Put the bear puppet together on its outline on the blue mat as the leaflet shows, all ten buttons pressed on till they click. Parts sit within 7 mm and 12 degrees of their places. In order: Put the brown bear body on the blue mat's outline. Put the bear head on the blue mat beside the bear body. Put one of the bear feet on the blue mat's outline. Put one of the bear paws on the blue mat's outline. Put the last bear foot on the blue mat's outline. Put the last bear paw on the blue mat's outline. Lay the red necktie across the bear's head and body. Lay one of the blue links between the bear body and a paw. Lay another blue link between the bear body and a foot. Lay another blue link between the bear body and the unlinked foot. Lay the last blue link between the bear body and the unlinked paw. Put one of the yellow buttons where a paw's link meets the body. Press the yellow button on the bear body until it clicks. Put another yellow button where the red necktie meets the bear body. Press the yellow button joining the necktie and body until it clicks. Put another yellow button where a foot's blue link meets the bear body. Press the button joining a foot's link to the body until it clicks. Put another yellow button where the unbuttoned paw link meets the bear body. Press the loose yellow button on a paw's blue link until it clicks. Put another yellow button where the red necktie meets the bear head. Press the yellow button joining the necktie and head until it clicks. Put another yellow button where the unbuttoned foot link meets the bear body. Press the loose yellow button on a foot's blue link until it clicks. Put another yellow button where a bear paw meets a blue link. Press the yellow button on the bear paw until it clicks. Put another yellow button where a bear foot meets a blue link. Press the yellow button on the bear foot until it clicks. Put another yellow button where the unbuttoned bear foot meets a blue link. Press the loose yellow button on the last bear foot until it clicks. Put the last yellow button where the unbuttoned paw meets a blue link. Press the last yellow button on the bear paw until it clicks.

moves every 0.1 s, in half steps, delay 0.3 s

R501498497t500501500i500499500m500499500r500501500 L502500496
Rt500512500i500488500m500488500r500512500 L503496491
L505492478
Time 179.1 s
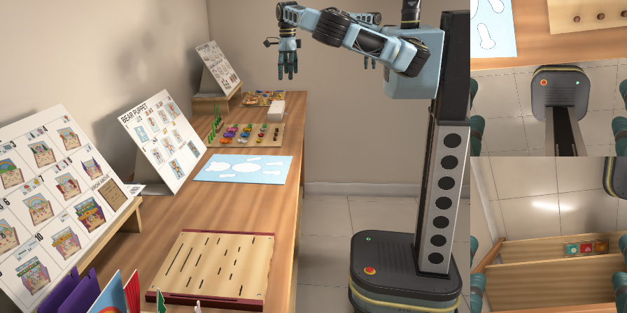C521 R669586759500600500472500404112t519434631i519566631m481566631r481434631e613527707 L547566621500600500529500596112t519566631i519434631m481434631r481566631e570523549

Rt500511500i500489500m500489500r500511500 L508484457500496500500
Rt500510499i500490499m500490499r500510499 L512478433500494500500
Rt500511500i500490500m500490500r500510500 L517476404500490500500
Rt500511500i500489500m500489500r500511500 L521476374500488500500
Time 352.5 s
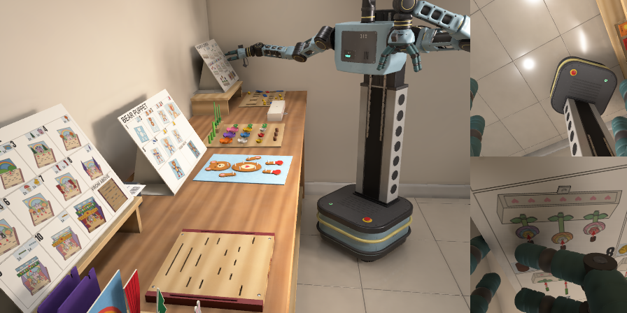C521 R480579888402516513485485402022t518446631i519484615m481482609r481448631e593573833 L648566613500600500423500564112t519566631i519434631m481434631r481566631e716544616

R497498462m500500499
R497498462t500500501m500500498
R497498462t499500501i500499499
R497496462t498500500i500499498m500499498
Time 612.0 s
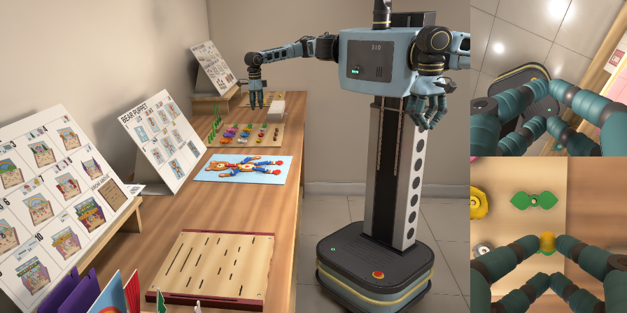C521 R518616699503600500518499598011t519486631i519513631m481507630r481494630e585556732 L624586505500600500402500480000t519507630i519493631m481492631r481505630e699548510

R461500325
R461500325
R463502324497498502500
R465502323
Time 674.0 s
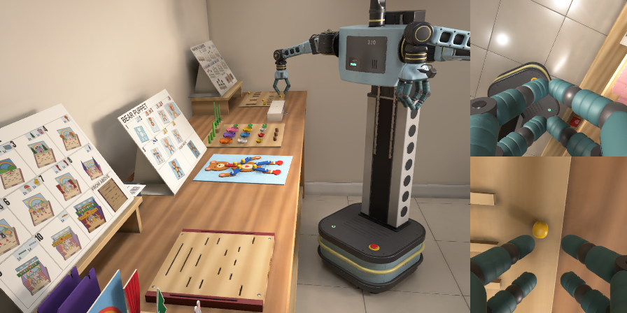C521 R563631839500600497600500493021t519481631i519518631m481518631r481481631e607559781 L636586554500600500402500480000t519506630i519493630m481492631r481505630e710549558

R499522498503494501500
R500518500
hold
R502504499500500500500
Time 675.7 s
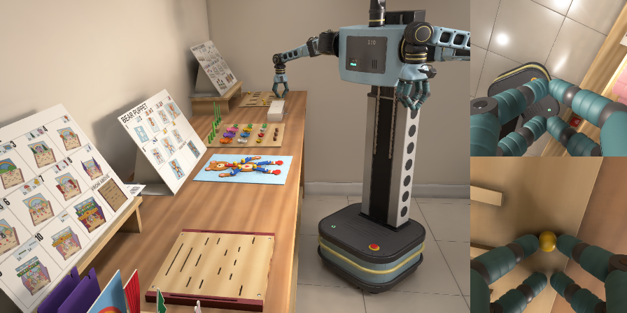C521 R562637839500600497600500507013t519485631i519514631m481508631r481491631e604562780 L636586554500600500402500480000t519507630i519493630m481492631r481505630e710549558

R502490499t500506498i500493498m500495497r500505497
R500476500t500505499
R499458498 Lr500496499
R502434499
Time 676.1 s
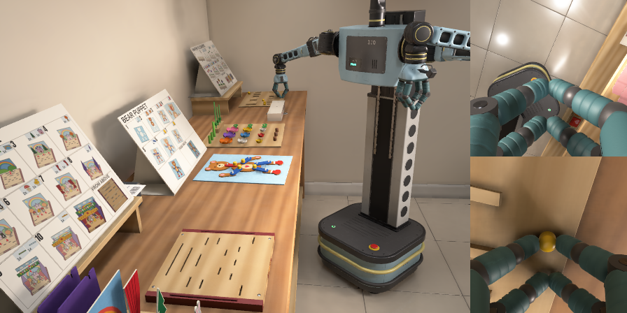C521 R562637839500600497600500507011t519486631i519513631m481506631r481493631e604562780 L636586554500600500402500480000t519507630i519493630m481492631r481505630e710549558

R502418499
R502428499
R502450499
R499474498
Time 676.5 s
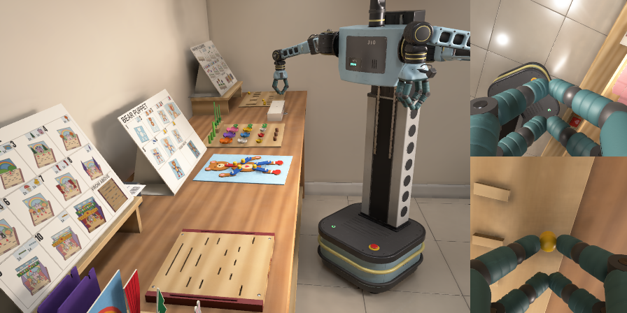C521 R562630839500600497600500507011t519486631i519513631m481506630r481493630e606558781 L636586554500600500402500480000t519507630i519493630m481492631r481505631e710549558

hold
hold
R502498499
Li500503498
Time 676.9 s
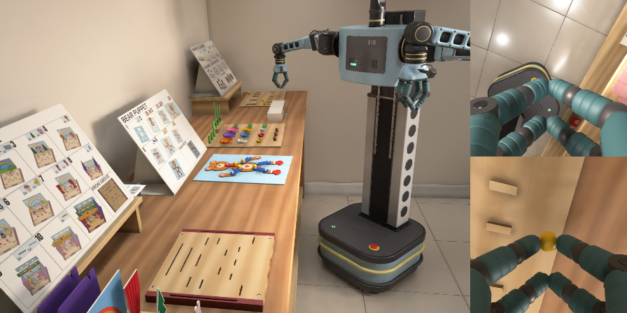C521 R562622839500600497600500507011t519486631i519513631m481506630r481493630e608553781 L636586554500600500402500480000t519507630i519493630m481492631r481505631e710549558

hold
B503502500
B510508500
Li500503499 B520517500
B531526500
B539533500
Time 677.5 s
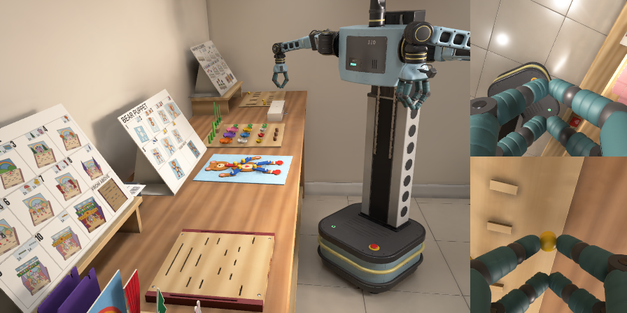C521 R562622839500600497600500507011t519486631i519513631m481506630r481493630e607553781 L636586554500600500402500480000t519506630i519493630m481492631r481505631e709549558

B545537500
B547539500
B547539501
B545537501
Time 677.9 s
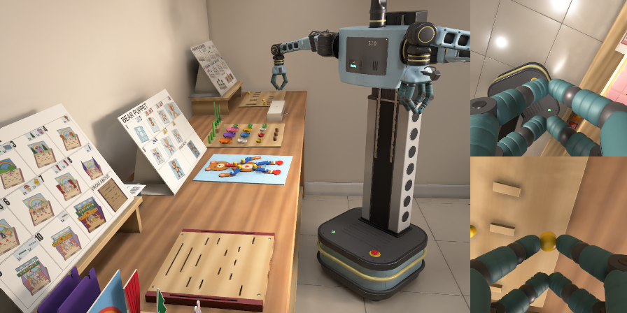C521 R558622824500600497600500507011t519486631i519513631m481506630r481493630e604553766 L632586539500600500402500480000t519506630i519493630m481492631r481505631e706549543

B540533500
B531527500
B521518500
B511509500
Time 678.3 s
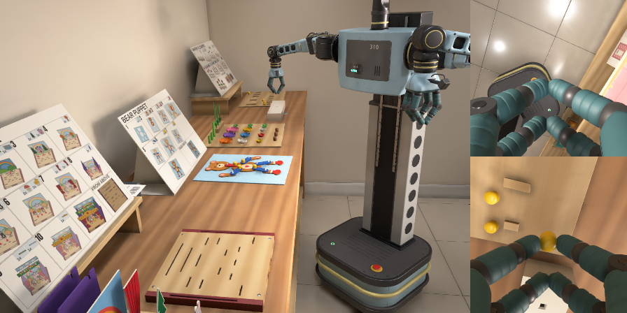C521 R551621798500600497600500507011t519486631i519513631m481506630r481493630e597553741 L625586513500600500402500480000t519506630i519493630m481492631r481505631e699549518

hold
Li500504498
Li500504498
Li500504498
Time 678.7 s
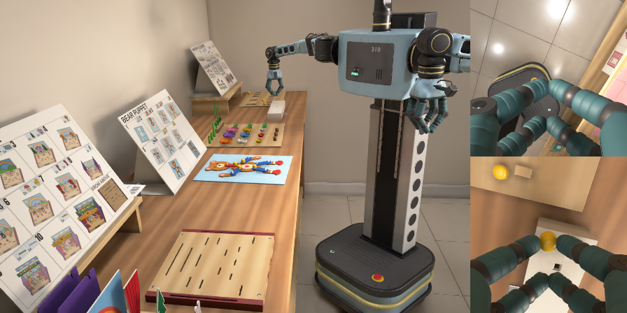C521 R548621785500600498600500507011t519486631i519513631m481506630r481493630e594553728 L622586500500600501402500480000t519506630i519493630m481492631r481505631e696549505

Li500504499
hold
hold
hold
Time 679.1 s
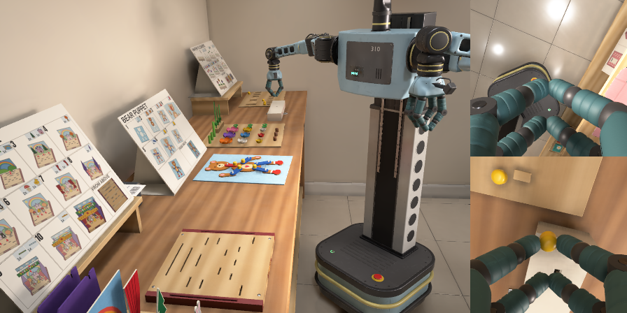C521 R548622787500600497600500507011t519486631i519513631m481506630r481493630e594553728 L622586501500600500402500480000t519506630i519493630m481492631r481505631e696549505

R497496488t500503499i500492497
R491492470500498500500
R479486442500494500500
R470484417500486500500
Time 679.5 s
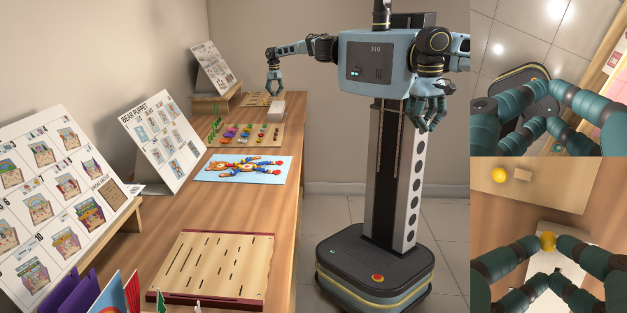C521 R548622786500600497600500507011t519486631i519513631m481506630r481493630e594553728 L622586501500600500402500480000t519507630i519493630m481492631r481505631e696549505

R459482384500474500500
R450484359498460501500e547478491 Lm500503498
R445486340497450499500e532484494
R442488333497444499500
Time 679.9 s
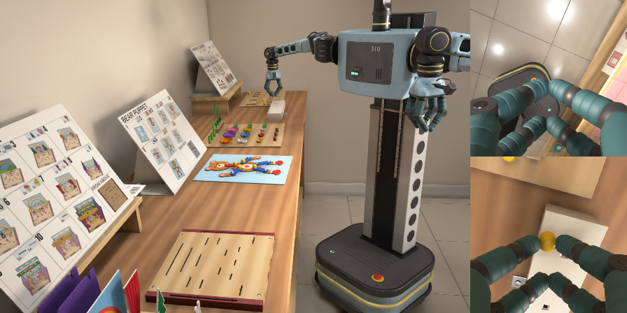C521 R545620779500600498600500510011t519486631i519513631m481506630r481493630e599551728 L622586501500600500402500480000t519507630i519494630m481492631r481505631e696549505

R441490331497442499500
R443492330497442499500e485492503
R443492330496442500500e470498505
R443494330496442500500e459500507
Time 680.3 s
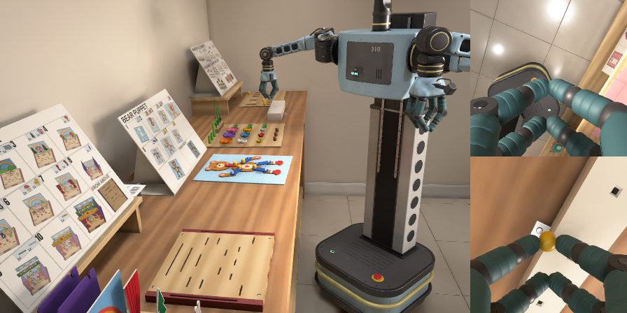C521 R537618756501600498594499533011t519486631i519513631m481506630r481493630e605547727 L622586501500600500402500480000t519507630i519494630m481492630r481505631e696549505

R443494330497440499500e439504508
R445496329498440501500
R445496329498440501500
R446498330498442501500
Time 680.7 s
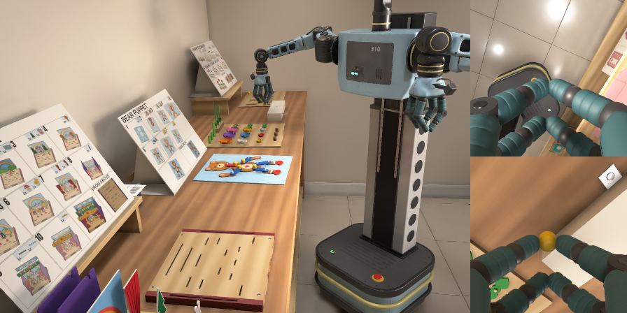C521 R528617729502600499579499561011t519486631i519513631m481506630r481493630e601545727 L622586501500600500402500480000t519507630i519494630m481492630r481505631e696549505

R447498329497442499500e379516490
R446498328497442499500e370518479 Li500503499
R447500329497442499500e362522467
R449500328498442501500
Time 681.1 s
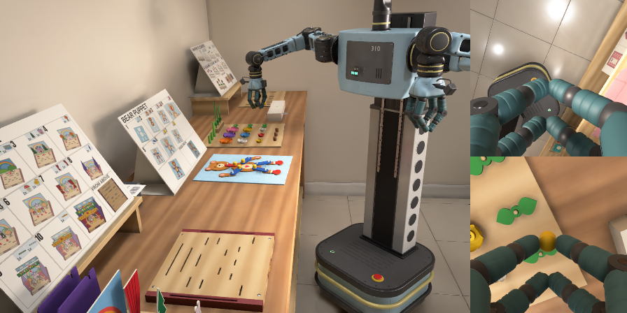C521 R519616702502600500555499584011t519486631i519513631m481506630r481493630e587546728 L622586501500600500402500480000t519507630i519494630m481492630r481505631e696548505

R449500328498442501500
R449502328498442501500
R449502328498442501500
R451502327497442502500
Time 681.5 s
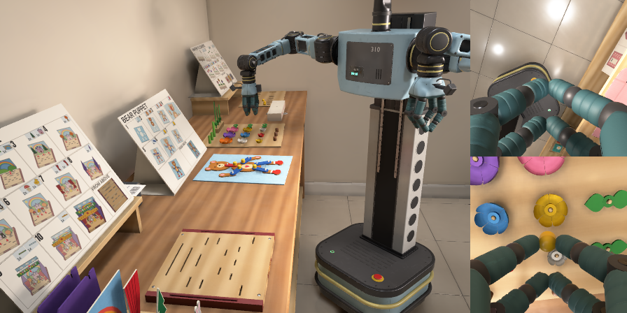C521 R510616674503600500526499597011t519486631i519513631m481506630r481493630e565549723 L622586501500600500402500480000t519506630i519493631m481492630r481505631e696549505

R453504328497442502500
R453504328498442501500e396512365
R453506328498440501500e410510353
R452506329498442501500e427508345
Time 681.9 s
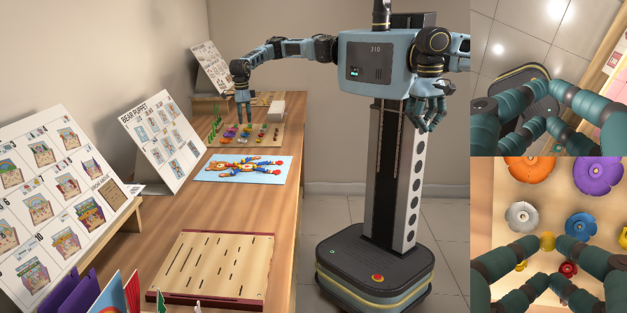C521 R502617647504600501494499600011t519486631i519513631m481506630r481493630e543552709 L622586501500600500402500480000t519506630i519493631m481492630r481505631e696549505

R453516331497444502500
R456526336498450504500
R462540353498462504500
R468546376498476504500
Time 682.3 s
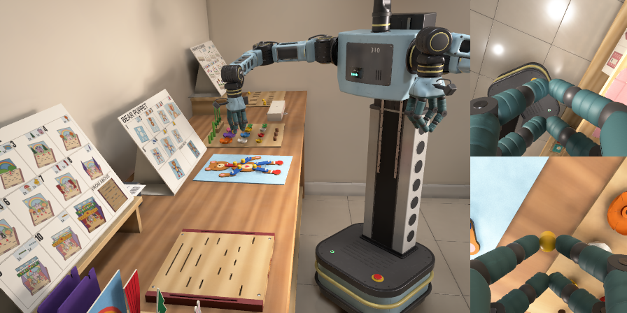C521 R494618619504600502462500592011t519486631i519513631m481506630r481493630e527554686 L622586501500600500402500480000t519506630i519493631m481492630r481505631e696549505

R477542408
R483532437
R491520463 Li500504498
R494510480
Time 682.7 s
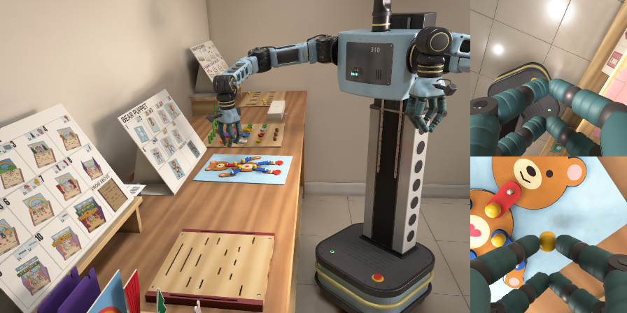C521 R488623595504600502442500581011t519486631i519513631m481506630r481493630e523558660 L622586500500600500402500480000t519506630i519493631m481492630r481505631e696549505

hold
hold
hold
hold
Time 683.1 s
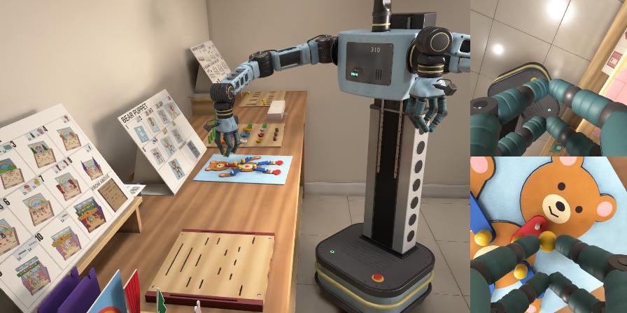C521 R486627586503600502440500580011t519486631i519513631m481506630r481493630e524560650 L622586500500600500402500480000t519507630i519494630m481492630r481505631e696549505

Li500503499
hold
R500500504
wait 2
R500498504
hold
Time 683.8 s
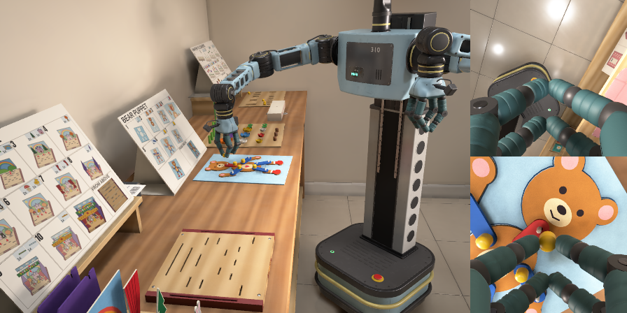C521 R485628586502600502440500580011t519486631i519513631m481506630r481493630e524560649 L622586500500600500402500480000t519506630i519493631m481492630r481505631e696549505

Lm500504499
hold
R503500501
R506504498
R508506495
R510508494
R508510495
R509512496
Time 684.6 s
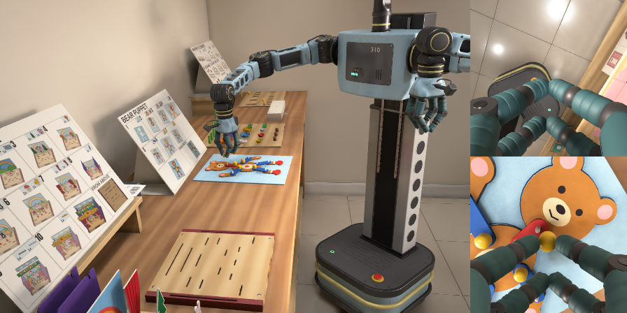C521 R485628586502600502440500580011t519486631i519513631m481506630r481493630e524560650 L622586500500600500402500480000t519506630i519493631m481492631r481505631e696549505

R508512497
R506512498
R503514501
R501514502
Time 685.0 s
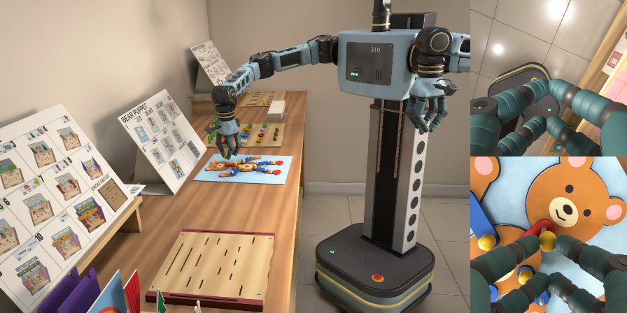C521 R487630585502600502440500580011t519486631i519513631m481506630r481493630e524561649 L622586500500600500402500480000t519506630i519493631m481492631r481505631e696549505

R501514502
R501514502
R502512503 Lr500497498
R502510503500500500500
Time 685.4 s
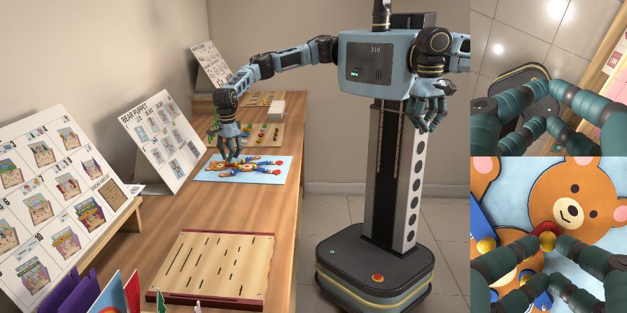C521 R487632584502600502440500580011t519486631i519513631m481506630r481493630e524562648 L622586500500600500402500480000t519506630i519493631m481492631r481505631e696549505

R501506502
R501504502
R501502502 Lr500497499
hold
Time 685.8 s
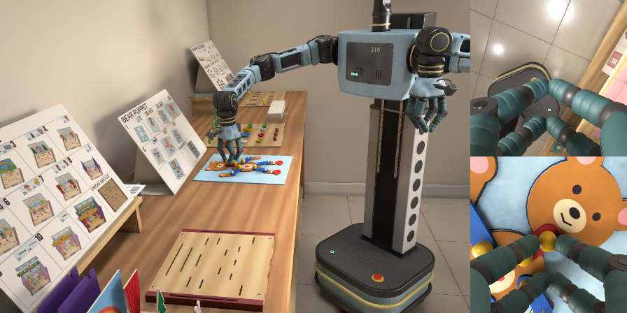C521 R487634584502600502440500580011t519486631i519513631m481506630r481493630e524563648 L622586500500600500402500480000t519506630i519493631m481492631r481505630e696549505

hold
R501498502i500494498m500496499r500504499
R501496502t500501499i500497499m500498499r500502499
R501492502t500499500i500501500m500501500r500499500
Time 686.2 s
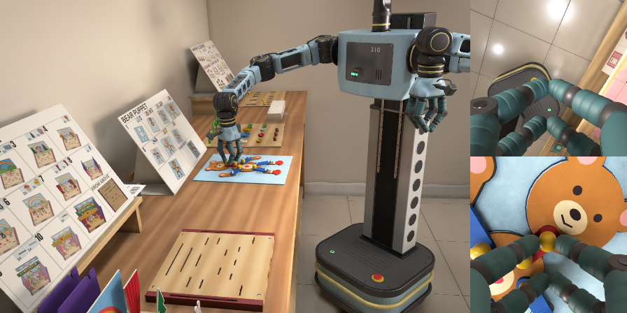C521 R487635584502600502440500580011t519486631i519513631m481506630r481493630e524563648 L622586500500600500402500480000t519506630i519493631m481492630r481505630e696549505

R501488502t500497500i500503500m500503500r500497500
R501484502t500495500i500505500m500505500r500495500
R501482502t500496500
R501484502t500499500i500502500m500508500r500493500
Rt500501500r500494500
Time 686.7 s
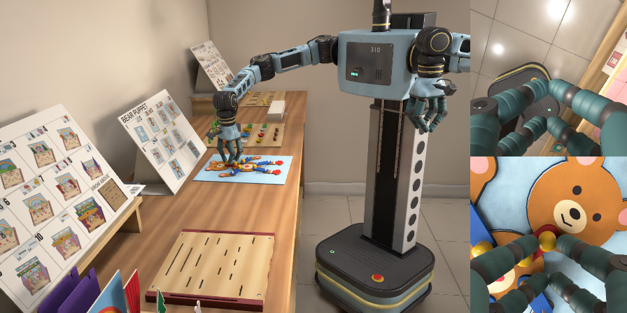C521 R487634584502600502440500580015t519484631i519515631m481508631r481492631e524563648 L622586500500600500402500480000t519506630i519493631m481492630r481505630e696549505

Rt500502500r500495500
Rm500503500
hold
hold
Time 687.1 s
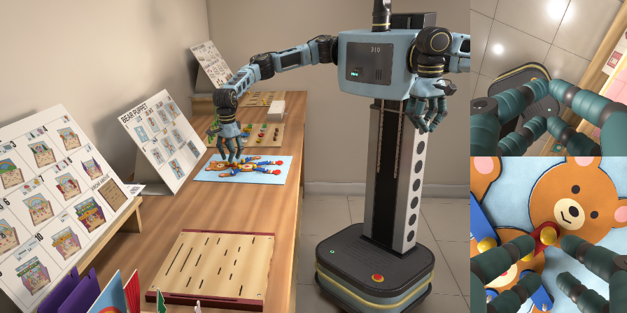C521 R487632584502600502440500580020t519482631i519517631m481515631r481485631e524562648 L622586500500600500402500480000t519506630i519493631m481492630r481505630e696549505

Rt500505500i500495500m500496500r500504500
R500498504
Rt500505500i500495500
R499500503t500505500i500495500m500496500r500504500
R501504502t500505500i500495500m500496500r500504500
R501510502t500505500i500495500m500496500r500504500
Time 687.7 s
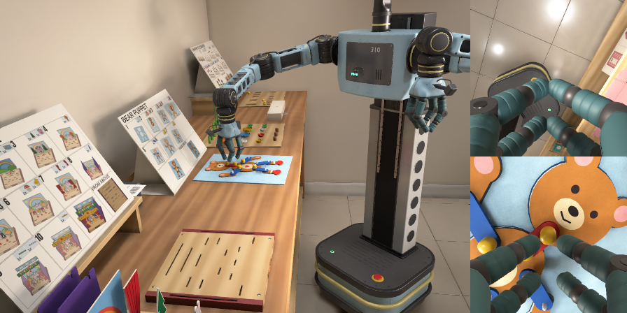C521 R487632584502600502440500580011t519487631i519514631m481514631r481486631e524562648 L622586500500600500402500480000t519506630i519493631m481492630r481505630e696549505

R501512502t500505500i500495500m500496500r500504500 Lr500496498
R501514502t500504500i500495500m500496500r500504500
R502512503t500501500m500496500r500504500
Rm500496500r500504500 Lr500496499
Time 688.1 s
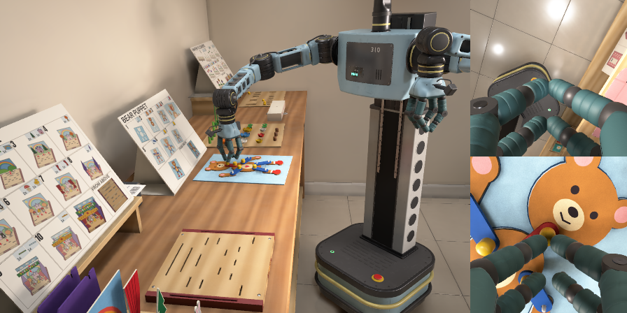C521 R487632584502600502440500580000t519492631i519509631m481510631r481490631e524562648 L622586500500600500402500480000t519506630i519493631m481492630r481505630e696549505

R500512504t500505498i500493497m500495498r500505498
R500510504t500507497i500490495m500493496r500507496
R501502502t500508497i500490495m500493496r500507496
R500494504i500489495m500492496r500508496
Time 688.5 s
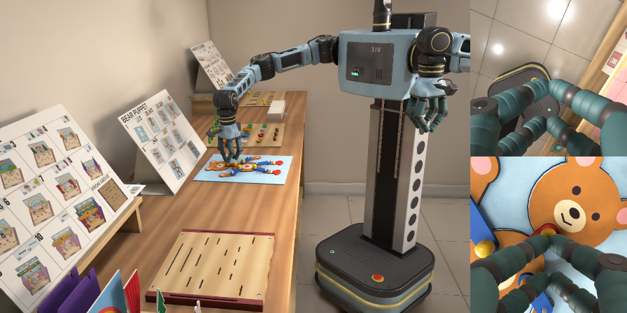C521 R487633584502600501440500580000t519493631i519507632m481507631r481493631e524563648 L622586500500600500402500480000t519506630i519493631m481492630r481505630e696549505

R500492504t500509496i500487494m500491495r500509495
Rt500510495i500486493m500490495r500510495
R502496503t500506497i500491496m500494497r500506497
hold
Rt500507498i500490496m500493497r500507497
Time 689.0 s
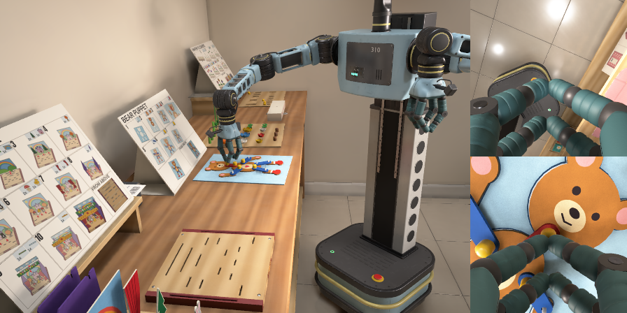C521 R487633584502600502440500580000t519494631i519506631m481506630r481494630e524562648 L622586500500600500402500480000t519506630i519493631m481492631r481505631e696549505

Rt500508497i500489495m500491496r500509496
R501496502t500506497i500491495m500493497r500507497 Lr500497498
R501492502t500498499i500499498m500501499r500499499
R501480502t500490500i500509500m500509501r500490501
R501466502t500487500i500512500m500512501r500488501
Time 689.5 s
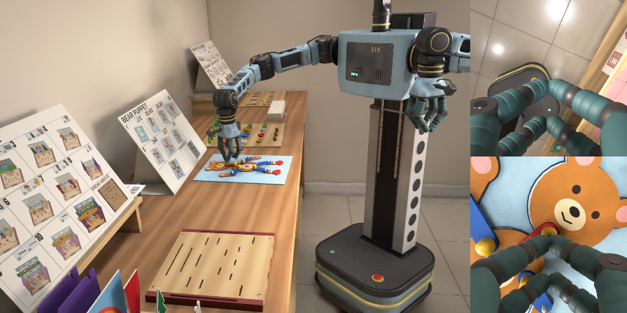C521 R487632584502600502440500580000t519495631i519506631m481506630r481494630e524562648 L622586500500600500402500480000t519506630i519493631m481492631r481505631e696549505

R501458502
R501458502 Li500504498
R501466502r500497500
hold
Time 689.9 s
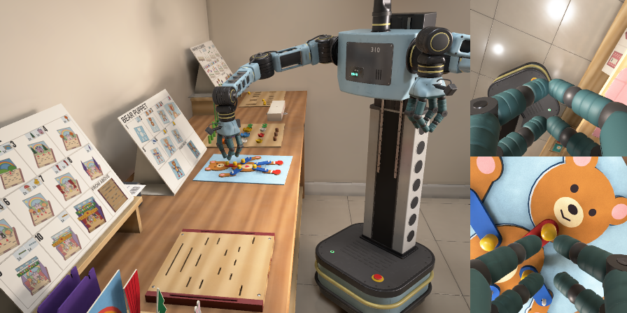C521 R487629584502600502440500580013t519485631i519514631m481514631r481486631e524561649 L622586500500600500402500480000t519506630i519493631m481492631r481505630e696549505

hold
hold
R502498503
hold
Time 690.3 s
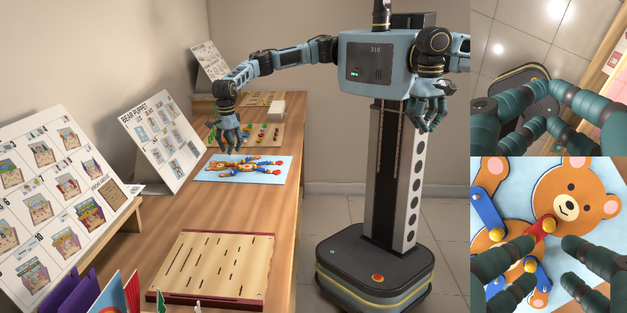C521 R487624584502600502440500580021t519481631i519518631m481518631r481482631e523559649 L622586500500600500402500480000t519507630i519494630m481492631r481505630e696549505

hold
B499499500
Li500503499 B494495500
B484487500
B473478501
B464471501
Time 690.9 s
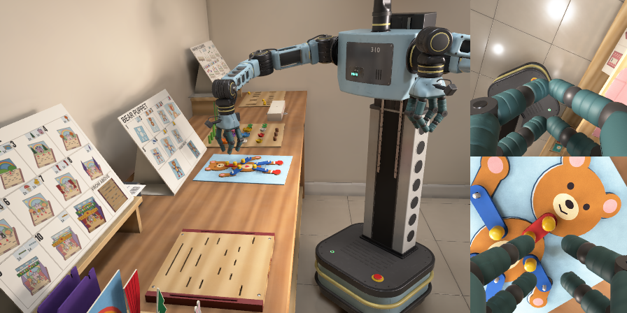C521 R487624584502600502440500580021t519481631i519518631m481518631r481481631e523559650 L622586501500600500402500480000t519507630i519494630m481492631r481505630e696549506

B457465501
B453462500
B453462501
B456465501
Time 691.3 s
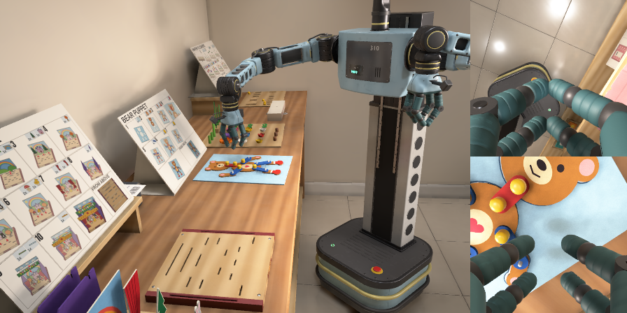C521 R492624600502600502440500580021t519481631i519518631m481518631r481481631e527558663 L627586516500600500402500480000t519506630i519493630m481492631r481505630e700549518

B462469501
B471476500
B481485500
hold
